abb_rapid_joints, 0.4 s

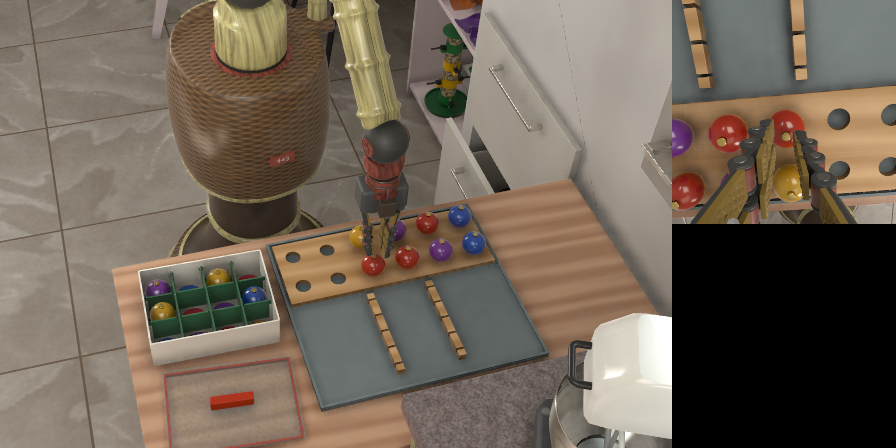R joints -4 29 19 100 0 32 15, 591 36 102, 0 0 -100, -20 -98 0, 19. Torso joints 202. Base. Camera 1717 -641 1557, -61 32 -73, 43 90 3
MoveAbsJ [-3.6,28.8,18.6,100.3,0.0,32.1,15.0], vmax, fine, tool0;
g_MoveTo 18.6;
Set_torso [202.2];
Set_base [0.0,0.0,0.0];

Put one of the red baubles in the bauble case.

MoveAbsJ [-3.5,29.0,18.7,100.2,0.0,31.8,14.9], vmax, fine, tool0;
Set_base [0.1,0.0,0.0];
